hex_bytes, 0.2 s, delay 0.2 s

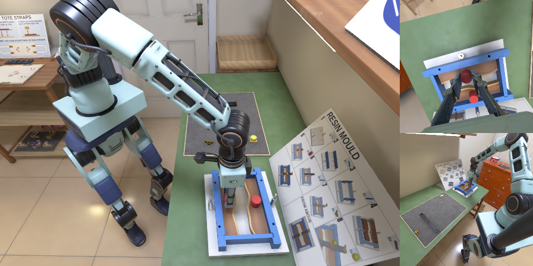R 62 609 342, 1 100 -1, -3 1 100, 28. Base. Camera 709, -3 70 72, 100 4 0

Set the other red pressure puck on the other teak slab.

80180684C800800800DC2800800800
